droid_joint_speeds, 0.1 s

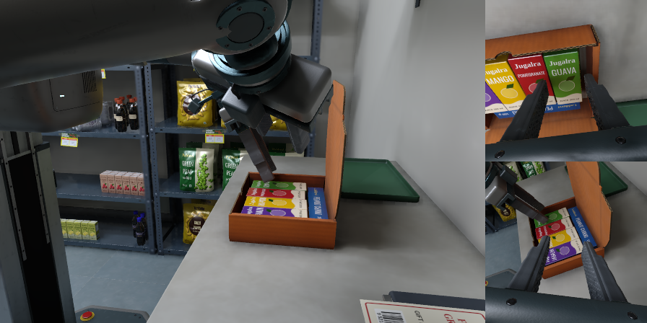R joints 69 66 -60 92 -50 71 -39, 618 -307 1069, 12 82 -56, 88 -35 -32, 46. L joints 85 11 -92 113 -122 94 -79, 581 -47 931, 45 0 -89, 0 100 0, 53. Torso joints 697. Base. Camera 636 -774 1166, -14 95 -28, 99 15 0

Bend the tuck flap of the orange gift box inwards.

[0.28, -0.15, -0.19, -0.17, 0.21, 0.02, 1.68, 0.68, -0.03, 0.32, 0.35, 0.05, 0.23, -0.04, 0.41, 0.59, -0.001, 0.000, 0.000, 0.00]
